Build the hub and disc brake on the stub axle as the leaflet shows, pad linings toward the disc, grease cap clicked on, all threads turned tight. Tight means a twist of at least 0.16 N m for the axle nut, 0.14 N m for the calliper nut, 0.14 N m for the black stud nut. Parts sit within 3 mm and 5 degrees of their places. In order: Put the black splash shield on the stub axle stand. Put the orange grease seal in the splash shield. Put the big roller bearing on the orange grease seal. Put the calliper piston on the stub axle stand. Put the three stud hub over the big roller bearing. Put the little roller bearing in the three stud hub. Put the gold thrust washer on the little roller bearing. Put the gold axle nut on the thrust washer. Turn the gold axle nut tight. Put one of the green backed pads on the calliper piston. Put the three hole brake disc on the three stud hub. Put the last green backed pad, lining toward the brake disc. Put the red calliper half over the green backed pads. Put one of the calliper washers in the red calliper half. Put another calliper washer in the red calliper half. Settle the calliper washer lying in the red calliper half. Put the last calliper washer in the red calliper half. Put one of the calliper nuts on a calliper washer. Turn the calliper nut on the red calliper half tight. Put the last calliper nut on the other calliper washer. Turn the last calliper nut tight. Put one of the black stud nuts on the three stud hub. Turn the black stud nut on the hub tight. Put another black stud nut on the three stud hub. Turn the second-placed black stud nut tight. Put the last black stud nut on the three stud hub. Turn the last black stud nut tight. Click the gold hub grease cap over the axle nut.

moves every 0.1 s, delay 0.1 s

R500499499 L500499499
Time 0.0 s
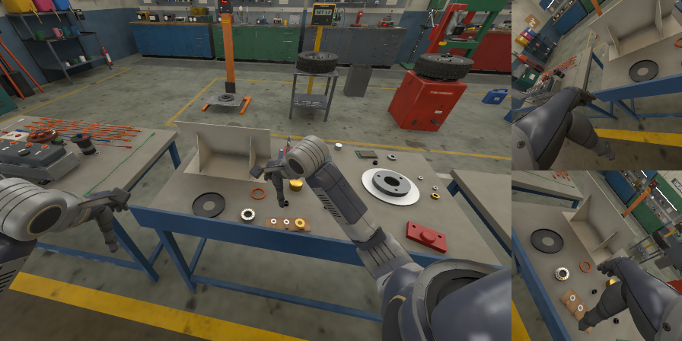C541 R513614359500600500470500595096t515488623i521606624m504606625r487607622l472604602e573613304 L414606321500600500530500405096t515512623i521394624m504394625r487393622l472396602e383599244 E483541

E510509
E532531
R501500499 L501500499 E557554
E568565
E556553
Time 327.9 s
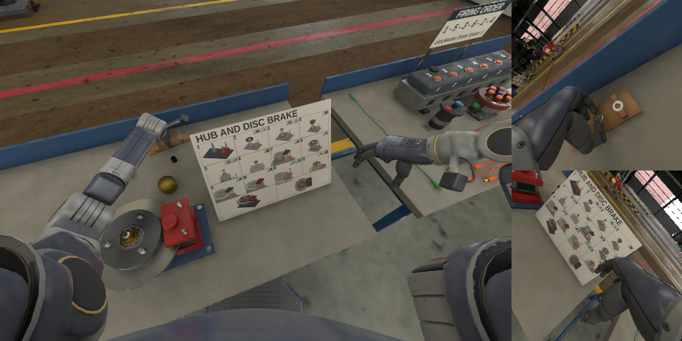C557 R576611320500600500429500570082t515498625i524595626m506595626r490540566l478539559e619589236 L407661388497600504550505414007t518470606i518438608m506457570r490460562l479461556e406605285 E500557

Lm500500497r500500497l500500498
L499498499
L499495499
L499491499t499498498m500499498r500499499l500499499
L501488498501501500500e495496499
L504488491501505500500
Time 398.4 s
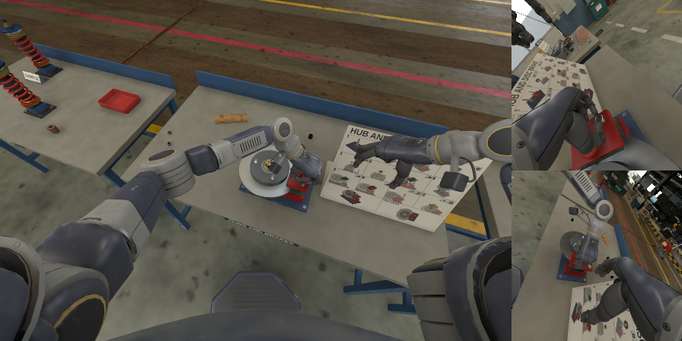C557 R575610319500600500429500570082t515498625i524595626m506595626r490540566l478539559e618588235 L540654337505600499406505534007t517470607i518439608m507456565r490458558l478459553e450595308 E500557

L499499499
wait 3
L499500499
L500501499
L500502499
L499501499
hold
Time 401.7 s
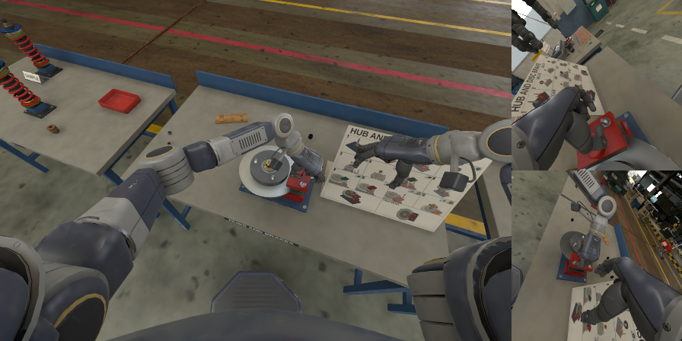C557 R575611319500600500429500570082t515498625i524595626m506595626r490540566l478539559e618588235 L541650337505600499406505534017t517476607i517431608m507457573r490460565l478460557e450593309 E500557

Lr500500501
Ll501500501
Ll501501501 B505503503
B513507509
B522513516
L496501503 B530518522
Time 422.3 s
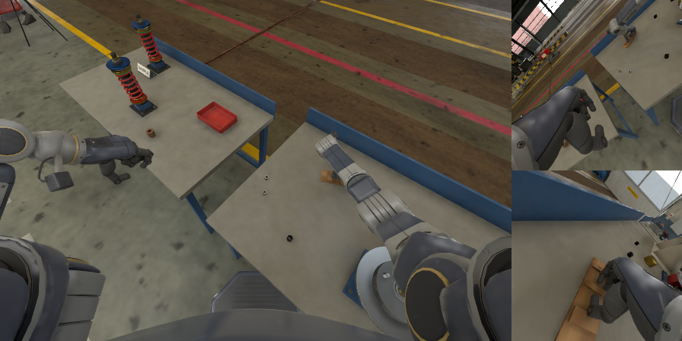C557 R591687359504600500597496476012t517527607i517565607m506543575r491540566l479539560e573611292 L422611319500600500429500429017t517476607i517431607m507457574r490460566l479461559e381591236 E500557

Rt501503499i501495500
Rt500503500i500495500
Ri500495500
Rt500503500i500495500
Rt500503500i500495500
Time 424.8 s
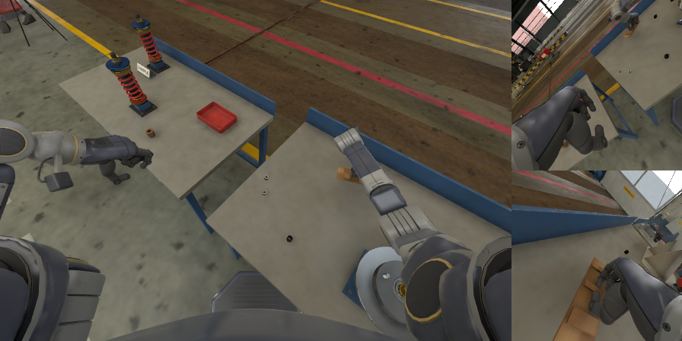C557 R606672351505600499596495472002t518533607i518556608m506545563r490542556l478542550e583613283 L422611319500600500429500429017t517476607i517431607m507457574r490460566l479461559e380591235 E500557

R547463478500504500500e524494483
R547463479500504500500e524491485
R547463479500504500500e523489488
R547463478500505500500
R547463478500505500500
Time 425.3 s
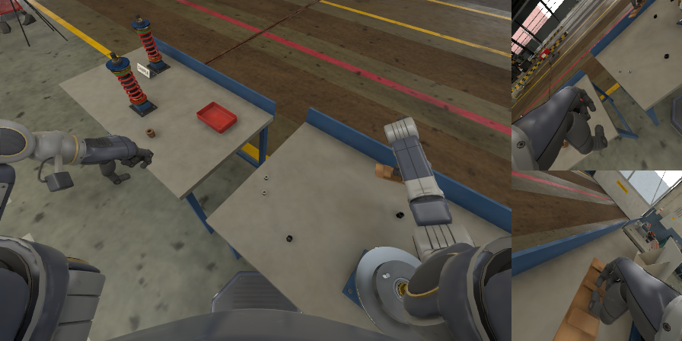C557 R632652340505600499594495465002t518533607i518556608m506545563r490542556l478542550e596610273 L422611319500600500429500429017t517476607i517431607m507457574r490460566l479461559e380591235 E500557

R547462478500505500500
R547463479500505499500
R547463479500504499500e521478495
R547463478500504500500e522475495
R547462478500504500500e520474497
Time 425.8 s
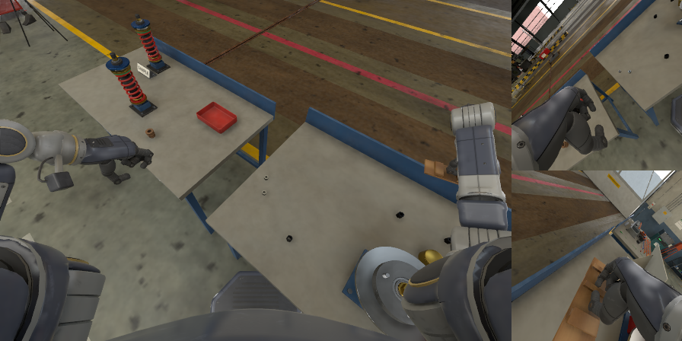C557 R657632329505600498590495457002t518533607i518556608m506545563r490542556l478542550e607601268 L421611319500600500429500429017t517476607i517431607m507457574r490460566l479461559e380591235 E500557

R546462478500504499500e518473499
R544464480500503499500e516472500
R540467481500503500500e514472501
R532473484500502500500
R523481488500501499500
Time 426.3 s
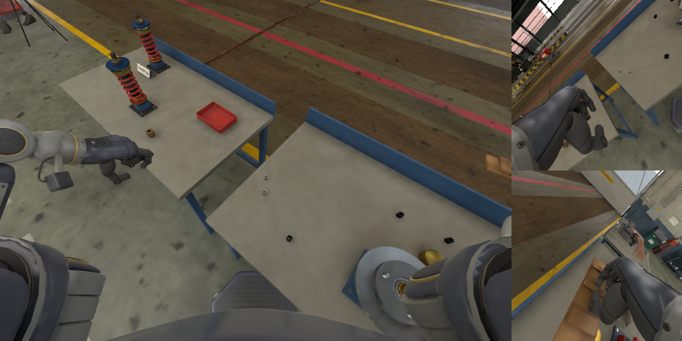C557 R681613319504600498587496451002t518533607i518556608m506545563r490542556l478542550e616586267 L421611319500600500429500429017t517476607i517431607m507457574r490460566l479461559e380591235 E500557

R513488493500501499500
hold
hold
R499500499
hold
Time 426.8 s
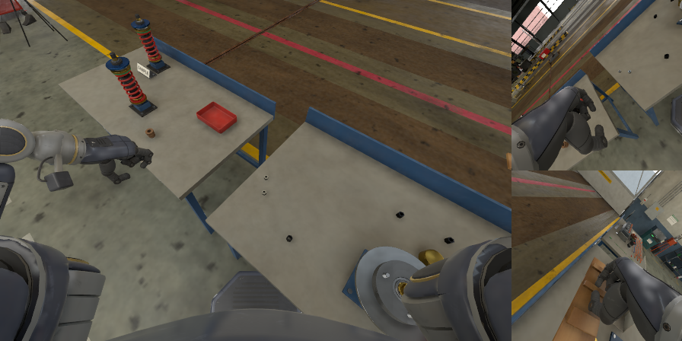C557 R686609317504600498587495451002t518533607i518556608m506545563r490542556l478542550e618581268 L421611319500600500429500429017t517476607i517431607m507457574r490460566l479461559e380591235 E500557

R499501498 L499501498
R499506499e500506500 L499506499e500506501
R499512499e500513501 L499514499e500514501
R499519499e500519501 L500520499e500520501
R499524499e499523501 L500525499e501523500
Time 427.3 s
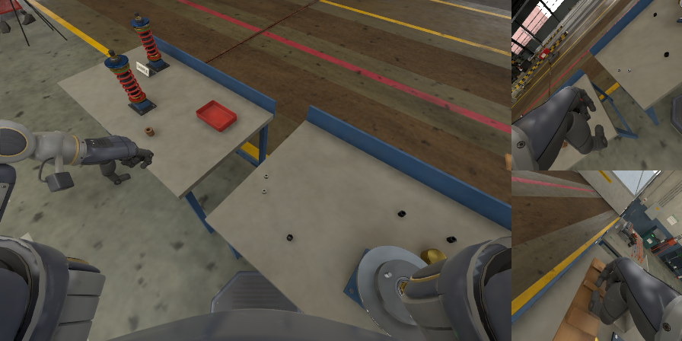C557 R686610317505600498587495451002t518533607i518556608m506545563r490542556l478542550e618580268 L421611319500600500429500429017t517476607i517431607m507457574r490460566l479461559e380590235 E500557

R499525499e499524500 L499526499e502524499
R499521499e500521501 L499522499e501522500
R500518499e500519501 L499519499e500520501
R500518498t499506497i501493495r500501500e500519501 L499519499e499519501
R499518499e500520500 L499519499e499519501
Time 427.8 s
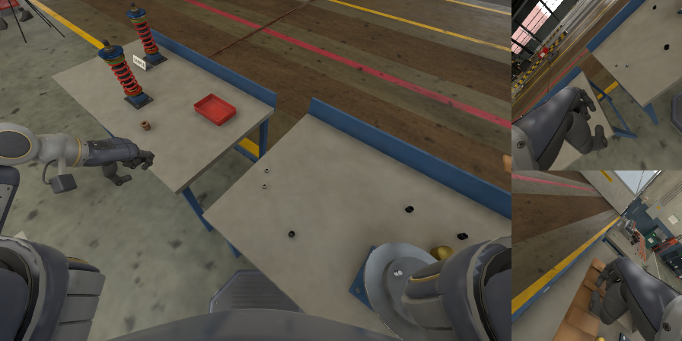C557 R686611317505600498587495451002t518533607i518556608m506545563r490542556l478542550e618581268 L421613319500600500429500429017t517476607i517431607m507457574r490460566l479461559e381591235 E500557

R499519499e500521500 L500520499e500521501
R499519499e500520501 L500520499e500521501
R499519499e500520501 L500520499e500520501
R499519499e500520501 L499519499e500520501
R499516499e500518501 L499516498e499518502
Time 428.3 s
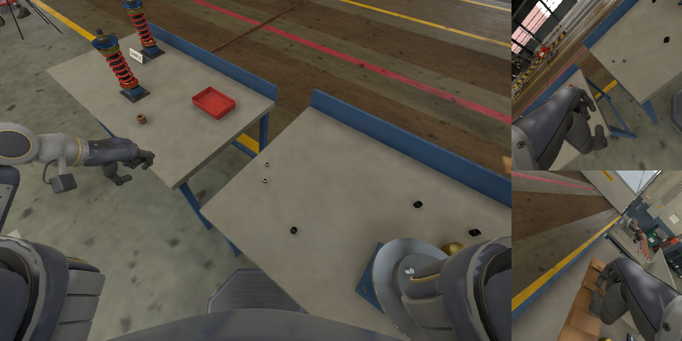C557 R686611317505600498587495451002t517534607i518556608m506545563r490543556l478542550e618581268 L421613319500600500429500429017t517476607i517431607m507457574r490460566l479461559e381591235 E500557

R499510499e501514501 L499511499e497513502
hold
hold
hold
hold
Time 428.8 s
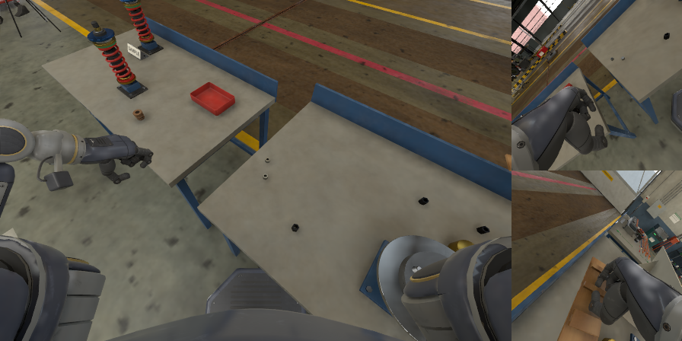C557 R686609317505600498587495451002t517534607i518556608m506545563r490543556l478542550e618581268 L421611319500600500429500429017t517476607i517431607m507457574r490460566l479461559e380591235 E500557

hold
R500509498501500500500
R500520498
R500534497503500499500
R499546497505499498500
R499556496506499497500
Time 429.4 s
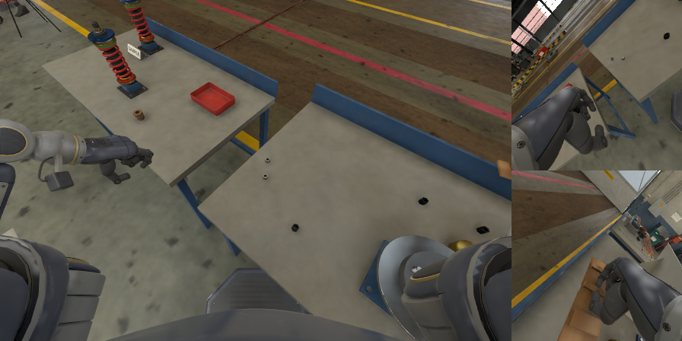C557 R686618317505600500587495450002t517534607i518556608m506545563r490543556l478542550e617586266 L421611319500600500429500429017t517476607i517431607m507457574r490460566l479461559e380591235 E500557

R500560495507499497500e487530486
R500558496506499498500e487525488
R499551496505499498500e488520492
R499539497504500498500e491514496
R500525498
